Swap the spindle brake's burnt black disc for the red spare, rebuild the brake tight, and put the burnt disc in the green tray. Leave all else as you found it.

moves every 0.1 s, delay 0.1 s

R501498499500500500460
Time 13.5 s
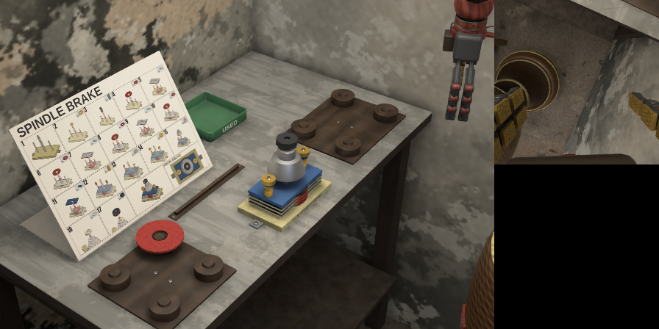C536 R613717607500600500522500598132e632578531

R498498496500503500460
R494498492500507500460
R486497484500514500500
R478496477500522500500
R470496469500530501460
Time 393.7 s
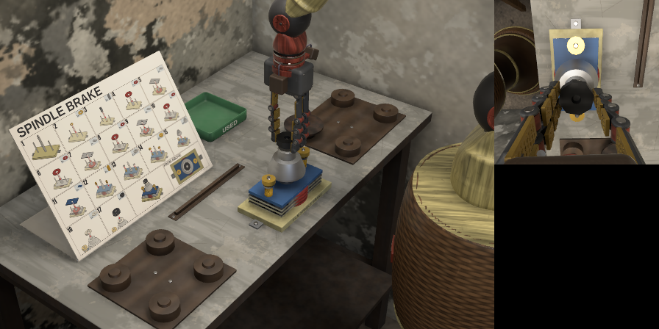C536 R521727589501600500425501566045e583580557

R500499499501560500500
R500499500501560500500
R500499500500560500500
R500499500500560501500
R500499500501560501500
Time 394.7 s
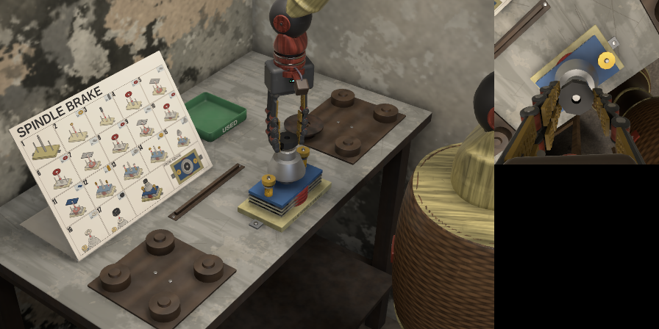C536 R521727589500600500598500520045e583580557

R500499501501560500500
R500499501500560500500
R500499501500560500500
R500499501500560500500
R501499501500560500515
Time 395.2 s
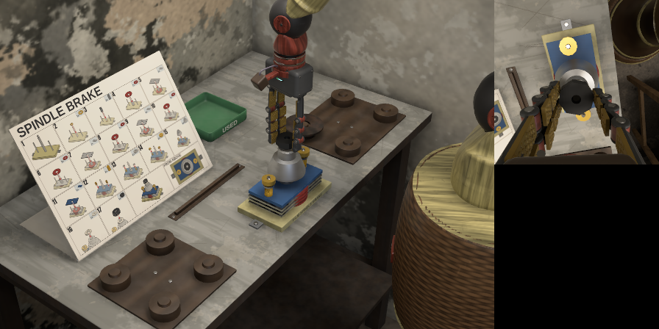C536 R521727589500600500561500421045e583580557

R501499501500560500500
R501499501500552500500
R501499501500511500500
R501499501500467500500
R502499500500445500500
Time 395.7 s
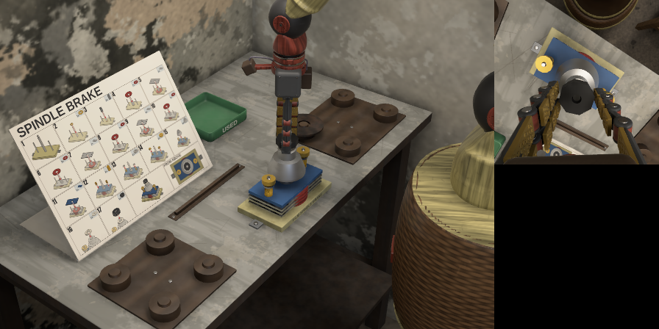C536 R521727589500600500503500400051e583580557

R502498499500441500500
R501498499500442500500
R501498500500442500500
R501499500500441500500
R501499500500441500500
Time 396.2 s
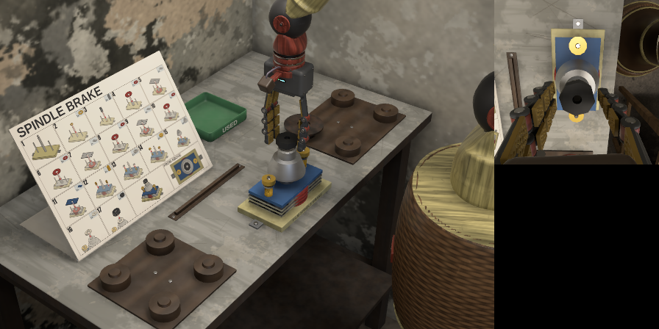C536 R521727589500600500589500455060e583580557

R501499500500442500500
R501499500500442500500
R501498500500441500500
R501498500500441500500
R501498500500442500500
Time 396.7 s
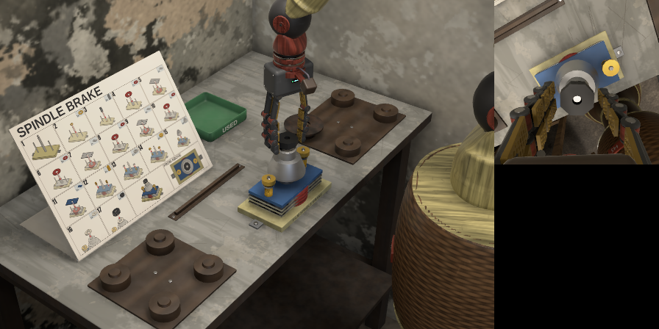C536 R521727589500600500581500558060e583580557

R501499500500442500500
R501499500500441500500
R501499500500441500500
R501499500500442500500
R501498500500442500500
